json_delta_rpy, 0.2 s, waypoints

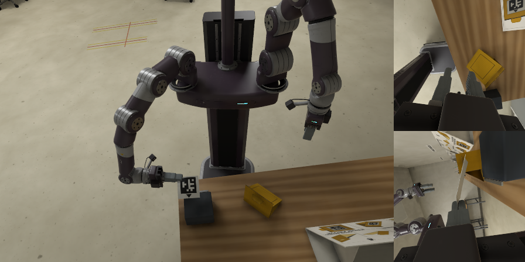R 405 -180 157, -3 100 -6, 2 -6 -100, 0. L 292 307 344, 0 0 -100, 96 -27 0, 30. Base. Camera 930 37 1075, -65 -14 -75, -12 99 -9

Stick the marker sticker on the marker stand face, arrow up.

{"right": {"position": {"x": 0.7, "y": 3.2, "z": 3.4}, "rotation": {"roll": 1.5, "pitch": -4.3, "yaw": -4.2}}, "left": {"position": {"x": -1.7, "y": -11.1, "z": -4.4}, "rotation": {"roll": 0.0, "pitch": 0.1, "yaw": 0.5}, "grip": 0.31}, "base": {"forward": 0.1, "left": 0.0, "turn_left": 0.0}}
